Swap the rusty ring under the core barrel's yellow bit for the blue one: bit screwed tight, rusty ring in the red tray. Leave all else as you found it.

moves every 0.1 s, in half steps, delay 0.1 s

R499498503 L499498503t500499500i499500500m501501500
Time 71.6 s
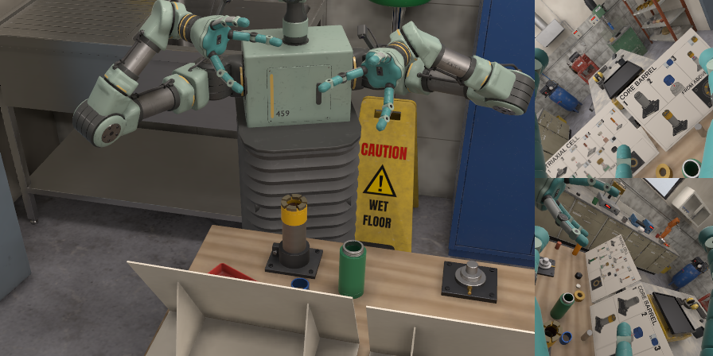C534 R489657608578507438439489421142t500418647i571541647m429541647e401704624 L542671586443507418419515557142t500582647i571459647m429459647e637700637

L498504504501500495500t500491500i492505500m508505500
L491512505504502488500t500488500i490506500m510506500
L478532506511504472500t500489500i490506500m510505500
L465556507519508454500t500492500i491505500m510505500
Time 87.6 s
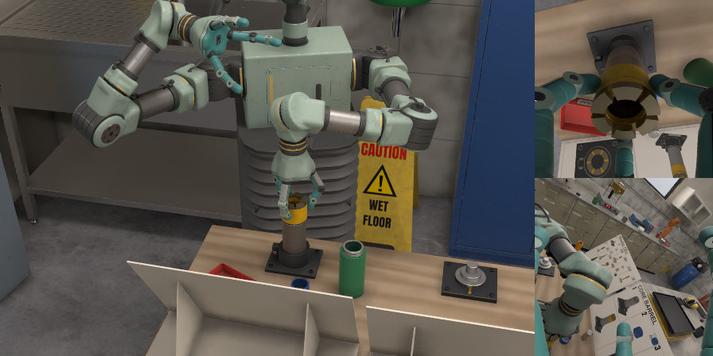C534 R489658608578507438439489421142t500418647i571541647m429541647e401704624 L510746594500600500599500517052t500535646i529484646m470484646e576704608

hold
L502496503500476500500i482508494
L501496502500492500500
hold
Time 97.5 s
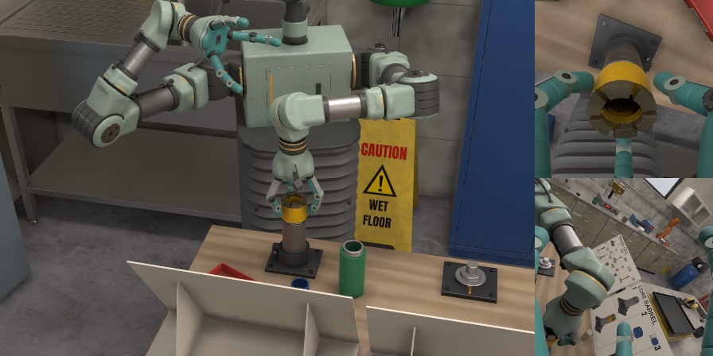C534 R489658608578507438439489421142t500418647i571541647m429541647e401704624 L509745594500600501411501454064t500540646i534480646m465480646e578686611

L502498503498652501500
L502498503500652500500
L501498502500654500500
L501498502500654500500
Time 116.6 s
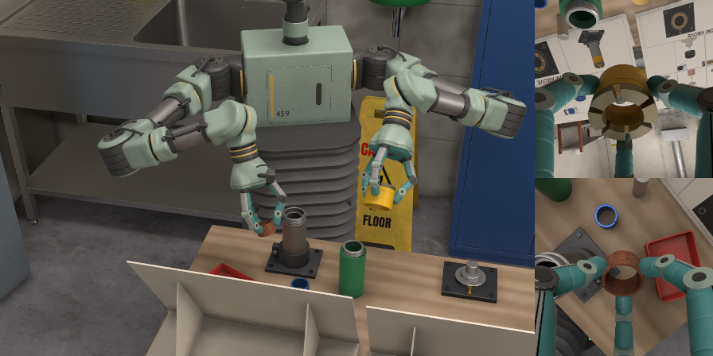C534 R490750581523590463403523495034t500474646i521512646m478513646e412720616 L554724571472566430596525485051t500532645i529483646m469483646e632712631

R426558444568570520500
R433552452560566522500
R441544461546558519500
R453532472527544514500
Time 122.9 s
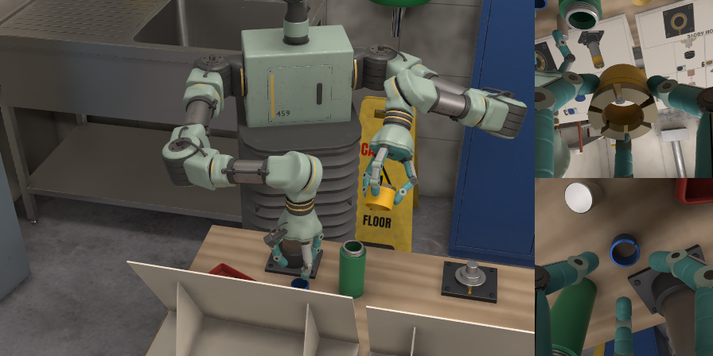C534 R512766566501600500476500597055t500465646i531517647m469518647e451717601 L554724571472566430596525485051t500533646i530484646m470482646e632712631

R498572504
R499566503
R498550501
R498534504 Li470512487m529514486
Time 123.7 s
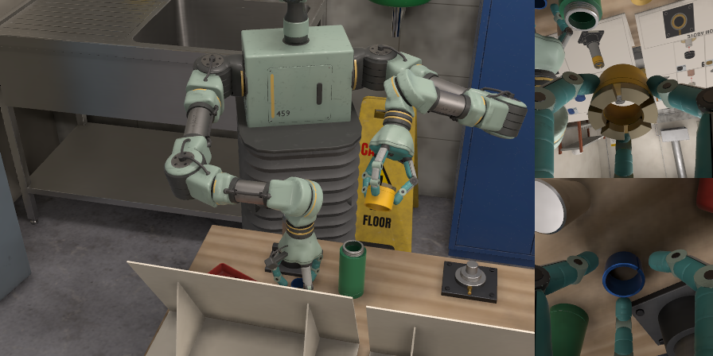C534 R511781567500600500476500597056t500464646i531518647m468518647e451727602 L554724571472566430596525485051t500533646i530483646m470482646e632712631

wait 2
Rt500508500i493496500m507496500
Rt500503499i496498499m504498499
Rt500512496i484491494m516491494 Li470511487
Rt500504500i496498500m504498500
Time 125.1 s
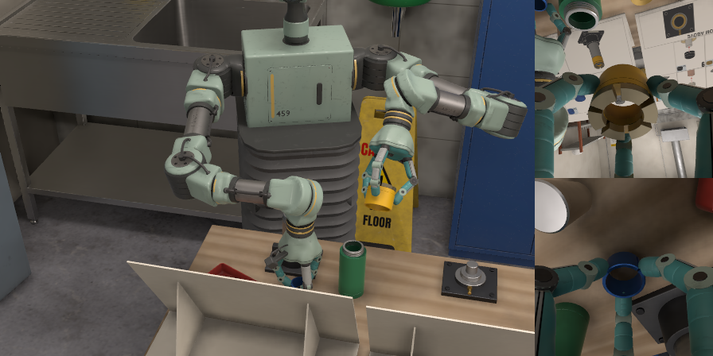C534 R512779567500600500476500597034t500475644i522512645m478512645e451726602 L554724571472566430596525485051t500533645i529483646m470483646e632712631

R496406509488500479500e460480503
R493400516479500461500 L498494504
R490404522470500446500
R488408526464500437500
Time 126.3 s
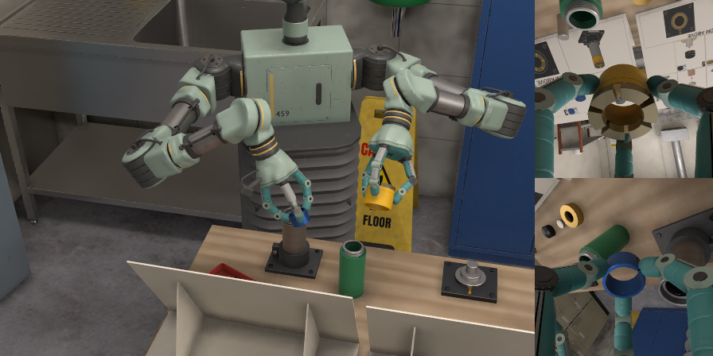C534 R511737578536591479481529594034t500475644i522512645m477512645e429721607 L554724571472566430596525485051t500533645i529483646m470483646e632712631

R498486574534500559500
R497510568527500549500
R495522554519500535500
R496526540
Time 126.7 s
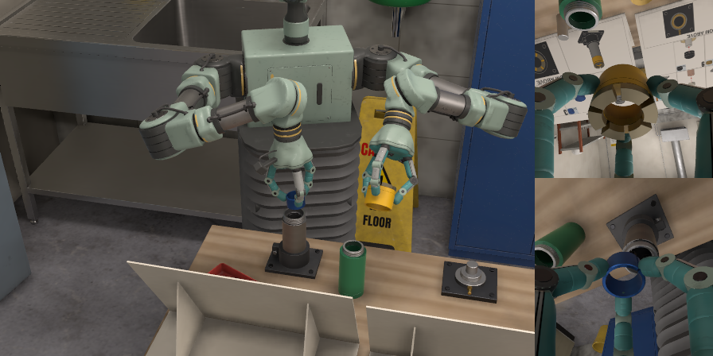C534 R510736589506600496476505597034t500475644i522512645m477512645e440701603 L554724571472566430596525485051t500533645i529483646m470483646e632712631

R496520528
hold
hold
hold
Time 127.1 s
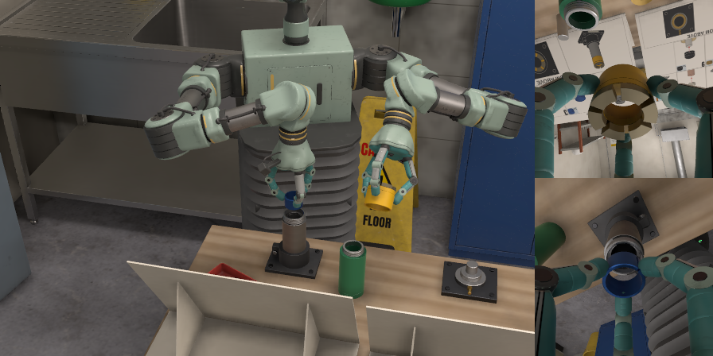C534 R509739593500600500476500597034t500475644i522512645m477512645e443701603 L554724571472566430596525485051t500533645i529483646m470483646e632712631

hold
R499498503
R499502503
R499506503
R499510503501500502500
R499510503e505520497
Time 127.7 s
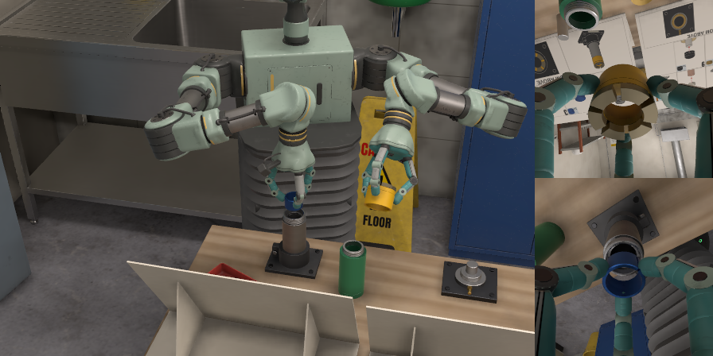C534 R510740593500600500476500597034t500475644i522512645m477512645e443701603 L554724571472566430596525485051t500533645i529483646m470483646e632712631

R501510502e505520497
R499510503e503518498
R499512503e502510499
R499512503
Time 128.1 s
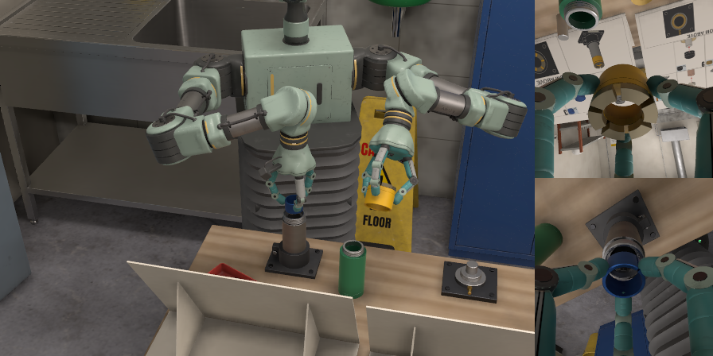C534 R510742593500600500476500597034t500475644i522512645m477512645e444704602 L554724571472566430596525485051t500533645i529483646m470483646e632712631

R499510503t500521490i470483480m531484481
R498510504
R498510504
R498512504
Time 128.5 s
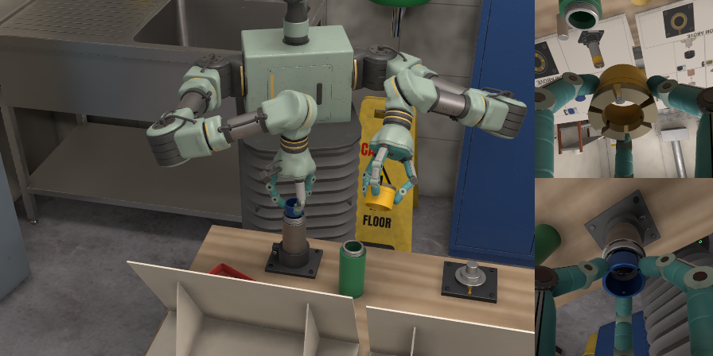C534 R510744593500600500476500597034t500475644i522512645m478513645e444705602 L554724571472566430596525485051t500533645i529483646m470483646e632712631

R499512503
R498512501
R498510501
R498510501
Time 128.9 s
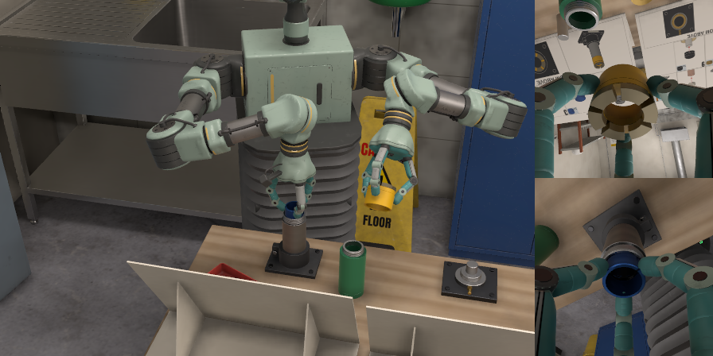C534 R510747593500600500476500597034t500475644i522512645m478513645e443707602 L554724571472566430596525485051t500533645i529483646m470483646e632712631

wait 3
Rt500511496i483491492m516491492
Rt500501500i499500500m501500500
Rt500499500i501501500m499501500
Rt500498500i502501500m498501500
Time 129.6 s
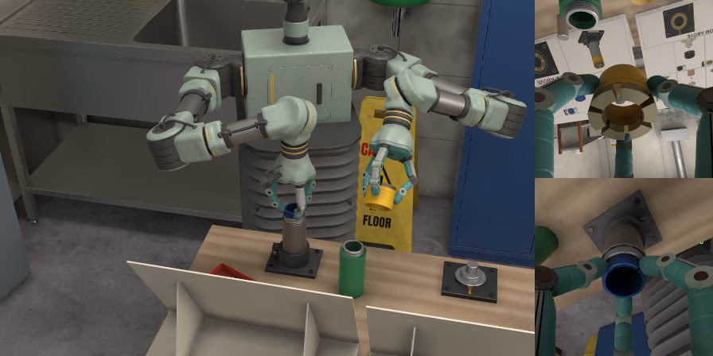C534 R510747593500600500476500597037t500474645i523512645m477513645e443708602 L554724571472566430596525485051t500533645i529483646m470483646e632712631

R498502504t500497500i502501500m498501500
R498498504t500491500i508505500m493504500
R498486504t500490501i509506501m492505501
R498472504m493504501
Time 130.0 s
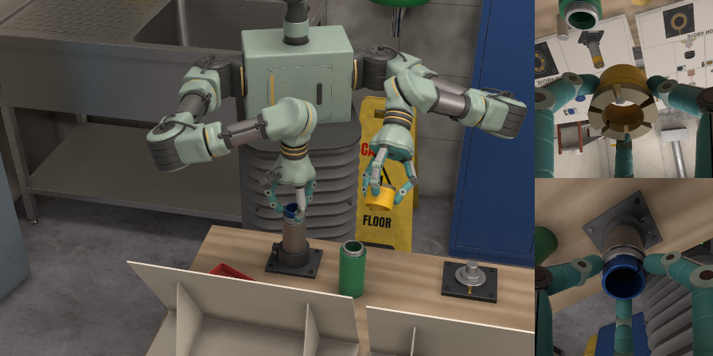C534 R510748593500600500476500597049t500467645i528515646m472516645e443708602 L554724571472566430596525485051t500533645i529483646m470483646e632712631

R494454501t500496501
R486440497499500498500 L498496504501500502500
R464436482493500497500 L486498508505498501500
R437440470486500497500 L472502515512494504500
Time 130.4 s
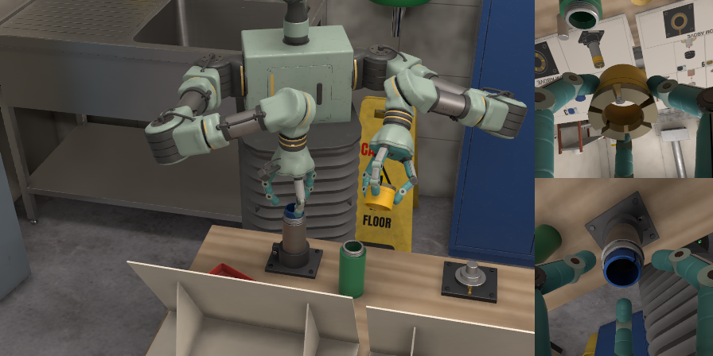C534 R509741593500600500476500597060t500462646i533519646m467519646e443704603 L554724571472566430596525485051t500533645i529483646m470483646e632712631

R410450459471500494500 L442508528524490509500
R389456453458500493500e387492541 L417516541534486514500
R379464447447500490500e372508552 L392524554544480515500
R373468446442500489500 L379528559552476516500
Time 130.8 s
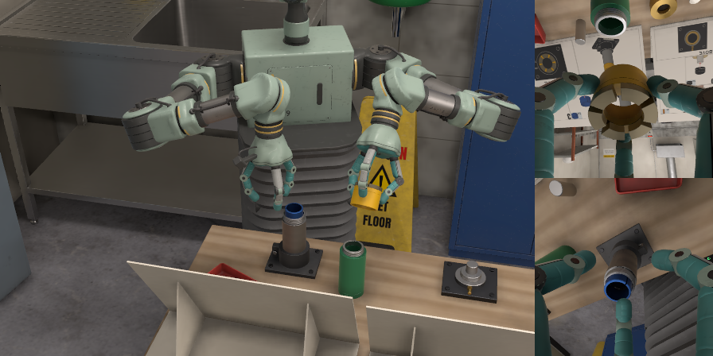C534 R495733586503599484476516596060t500462646i533519646m467519646e431698607 L546726575472573438595532494051t500533646i529483646m470483646e627710626

R375472445439500488500 L381526558560474503500
R375474445439500488500 L387524552566472490500
R378476445442500489500 L396520549568472477500
R382478448443500490500 L401520546567472471500
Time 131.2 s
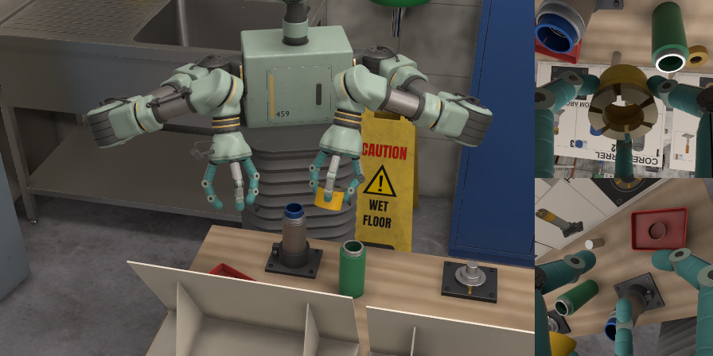C534 R476729575510588453478548585060t500462646i533519646m467519646e409702618 L527732584478590461593530519051t500533646i529483646m470483646e607706615

R395480454450502491500 L413518541561474473500
R413482461455502492500 L424514537551478476500
R438486472468500494500 L443510530536482483500
R461490482477500497500 L462506523524488490500
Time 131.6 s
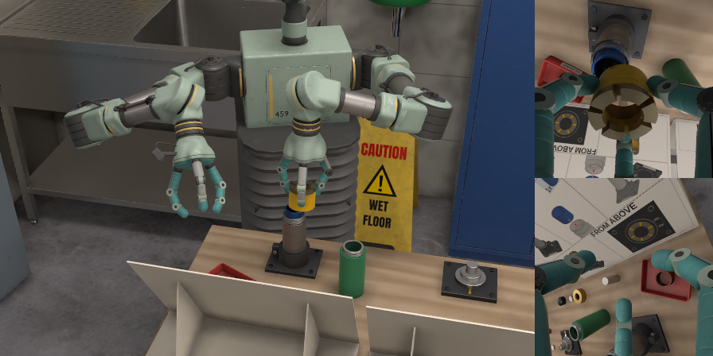C534 R459726567514571431482570569060t500462646i533519646m467519646e393710632 L513736591496600491592507538051t500532645i529483646m470483646e584698609

R480492491487500498500 L481502514513492494500
hold
hold
L499496503
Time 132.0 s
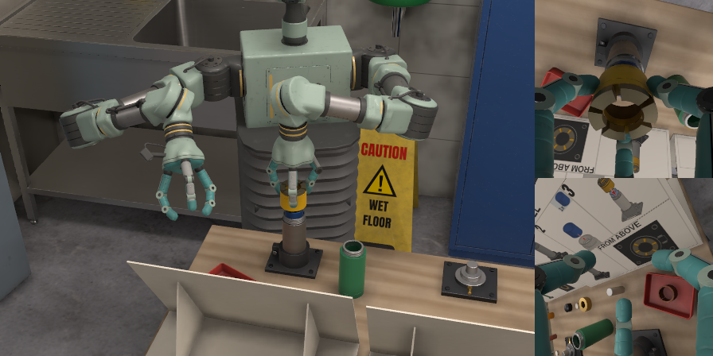C534 R455725565515566426482575564060t500462646i533519646m467519646e389713637 L510737594500600499590500543051t500532645i529483646m470483646e576697608

hold
hold
hold
hold
R505496501 L505496504
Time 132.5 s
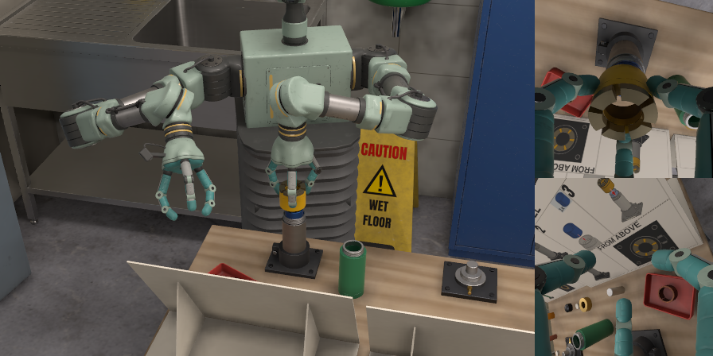C534 R455725565515566426483575564060t500462646i533519646m467519646e389713637 L509737594500600499590500543051t500532645i529483646m470483646e575697608

R507496503 L507496503
hold
hold
hold
hold
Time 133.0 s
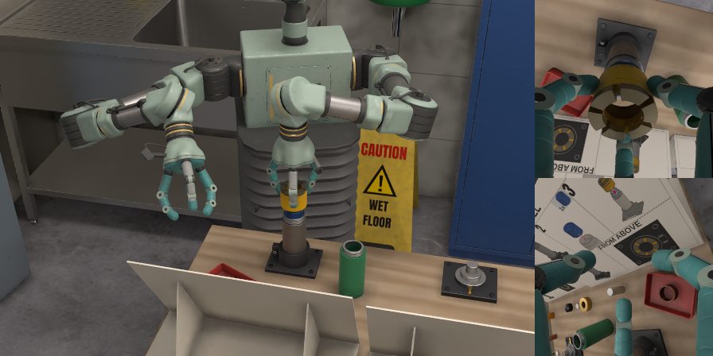C534 R455725565515566426483575564060t500462646i533519646m467519646e389713637 L510737594500600499590500543051t500532645i529483646m470483646e576697608

L502498503
L502502503501500502500
L502506503
L504510502
L504510502
L504510502
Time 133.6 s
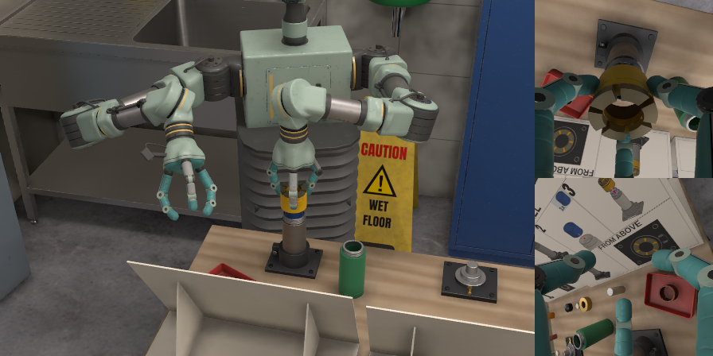C534 R455725565515566426483575564060t500462646i533519646m467519646e389713637 L510738594500600500590500543051t500532645i529483646m470483646e576699608

L502510503
L502510503
L502510503
L502510503
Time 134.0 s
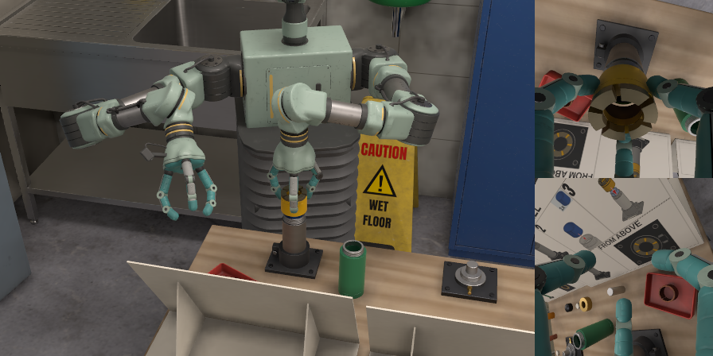C534 R455725565515566426483575564060t500462646i533519646m467519646e389713637 L510741594500600500590500543051t500532645i529483646m470483646e576701608

L502510503
L502510503t500482494i470512486m530513487
L501508502
hold
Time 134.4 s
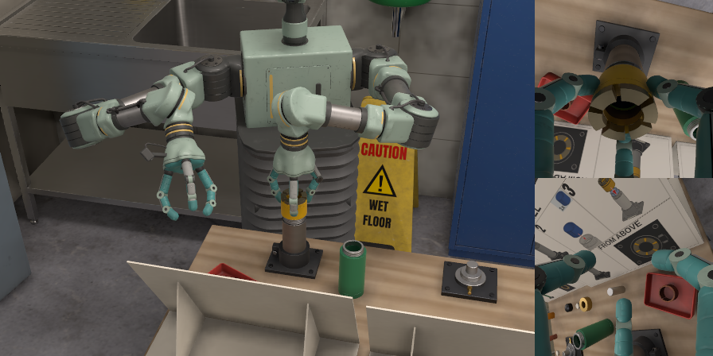C534 R455725565515566426483575564060t500462646i533519646m467519646e389713637 L510743594500600500590500543051t500532645i529483646m470483646e577702608

hold
Lt500484494i472512487m529512487
R501498502
Lt500484495i473511488m528512488
L502498503500508500500
L502498503500546500500
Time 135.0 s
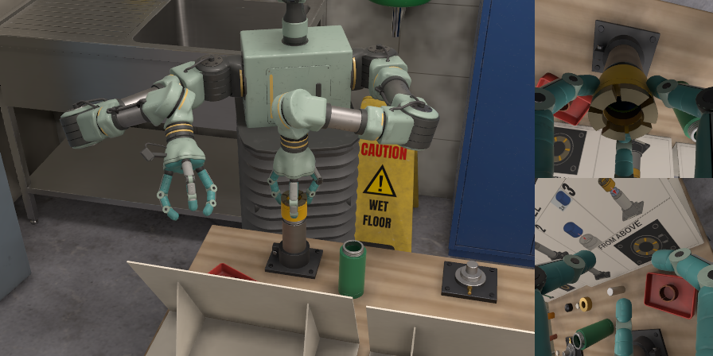C534 R455725565515566426483575564060t500462646i533519646m467519646e389713637 L510744594500600500590500543052t500532646i529483646m469483646e577703608

L502498503500592500500
L501498502500628500500m528511488
L501498502502646499500t500485495
L499498503502650499500i474511489m528511489
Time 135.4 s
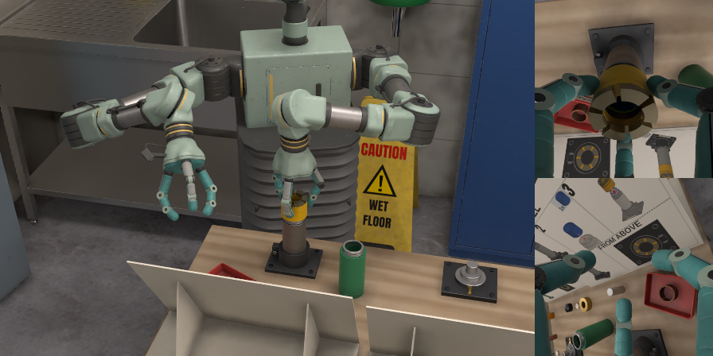C534 R455725565515566426483575564060t500462646i533519646m467519646e389713637 L510744594500600500600500506052t500532646i529482646m469483646e577700608

L500498504502652499500e500472504
L500498504501652502500
L500498504501654502500
L500498504500654500500
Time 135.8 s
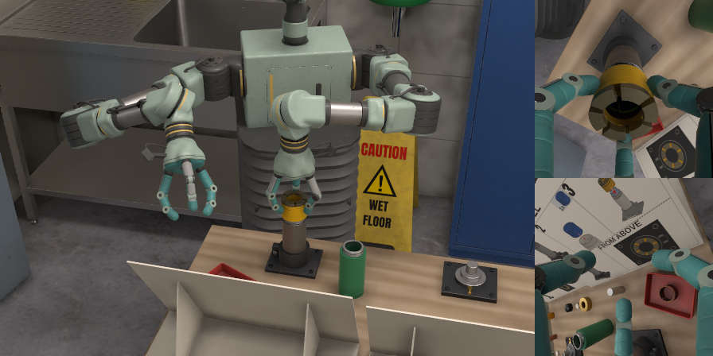C534 R455725565515566426483575564060t500462646i533519646m467519646e389713637 L510744593500600500572500431052t500533646i529483646m469483646e578695609

L500498507500654500500
L500498507500652500500
L501498506502652499500
L501498506502652499500
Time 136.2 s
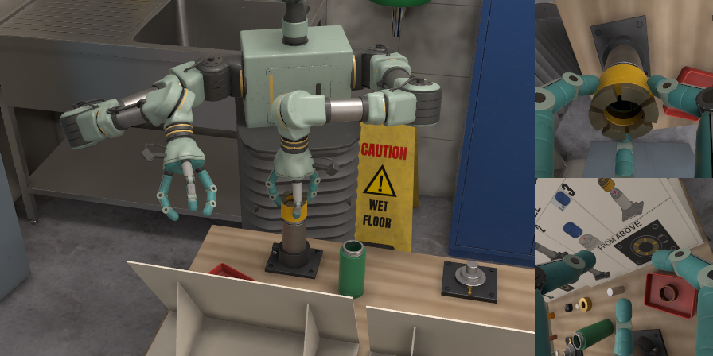C534 R455725565515566426483575564060t500462646i533519646m467519646e389713637 L510744593500600500497500400052t500533646i529483646m469483646e578690610

L502498508500654500500
L502498508500654500500e498486504
L502498508500654500500
L502498508499652498500
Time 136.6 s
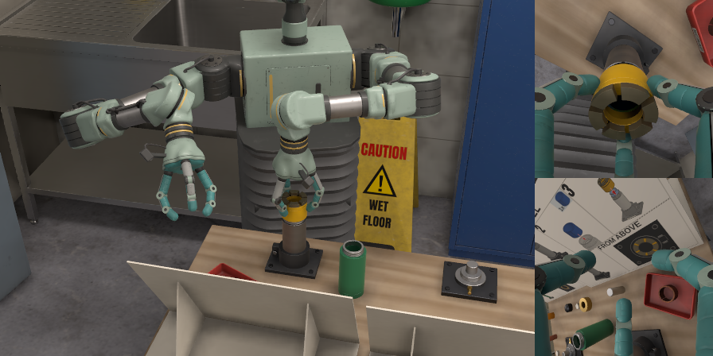C534 R455725565515566426483575564060t500462646i533519646m467519646e389713637 L510744593500600500424500435052t500533646i529483646m470483646e578685611

L502498508499652498500
L504498507500652500500
L504498507500652500500
L504498507500652500500
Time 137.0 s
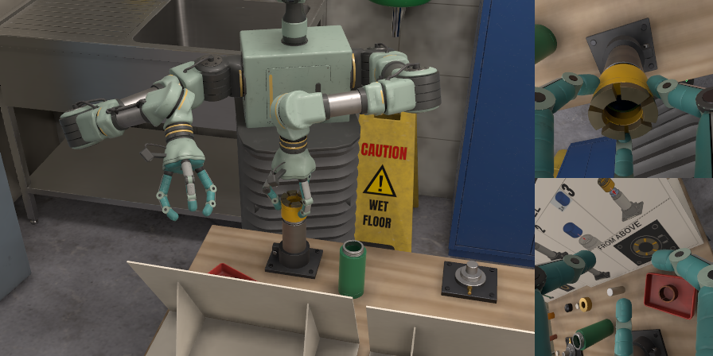C534 R455725565515566426483575564060t500462646i533519646m467519646e389713637 L510744593500600500401500513052t500533646i529483646m470483646e578682612

L506498506500652500500
L506498506499654498500i474510489m526510489
L505498504500654500500
L505498504500654500500
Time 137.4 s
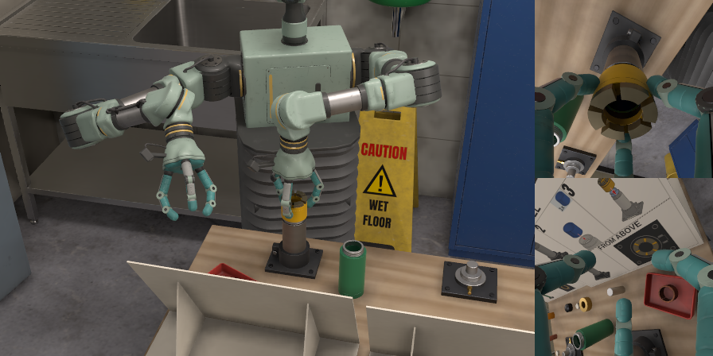C534 R455725565515566426483575564060t500462646i533519646m467519646e389713637 L510745594500600500443500582052t500533646i530483646m470483646e578680613

L504498502500644500500
L504498502500606500500
hold
hold
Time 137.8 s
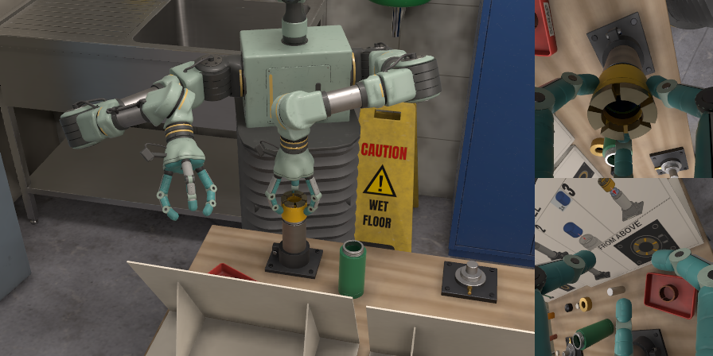C534 R455725565515566426483575564060t500462646i533519646m467519646e389713637 L510745594500600500518500598052t500532646i530483646m470482646e577678614

hold
hold
hold
L504500502t500493498i486505496m513506496
L504500502500492500500t500499500i499500500m501500500
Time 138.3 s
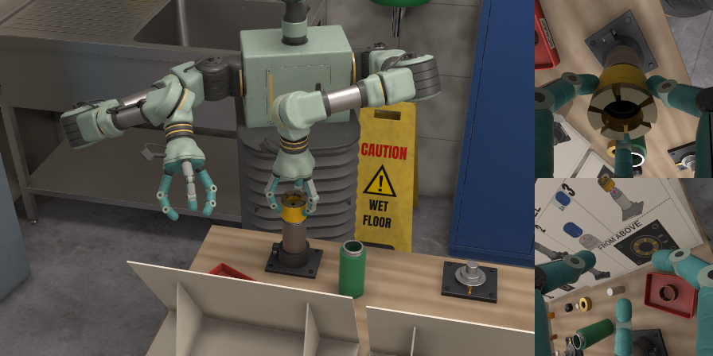C534 R455725565515566426483575564060t500462646i533519646m467519646e389713637 L510745594500600500528500596052t500532646i530483646m470482646e577677614

L504500502500454500500t500501500i501499500m499499500e500512496
L502500503500410500500t500503500i502499500m498499500
L501500502500372500500t500504500i502498500m497499500
L501498502500356500500m497499500
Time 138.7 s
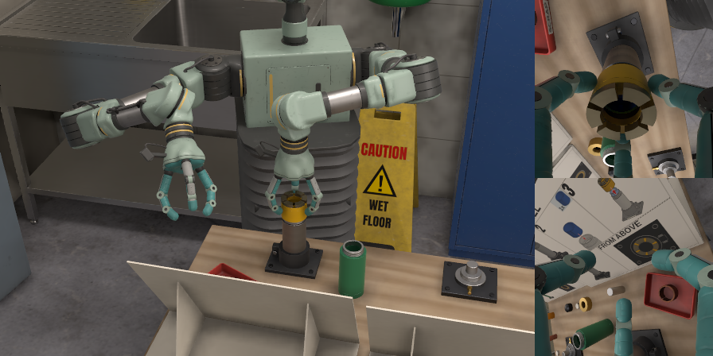C534 R455725565514566426483575564060t500462646i533519646m467519646e389713637 L510745594500600500501500600058t500535646i533482647m468481646e577678614

L501496502500350500500m499500500
L502496503498348501500t500502500i501499500e500520493
L502496503498348501500t500502500m499500500
L502498503500348500500
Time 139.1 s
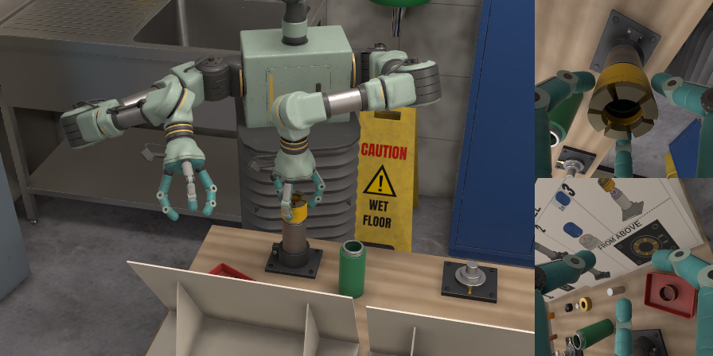C534 R455725565515566426483575564060t500462646i533519646m467519646e389713637 L510745594500600500427500569062t500538646i534480647m466480646e578680613

L501498502500348500500t500501500
L501496502500346500500
L502496503500346500500
L502498503500348500500e499528491
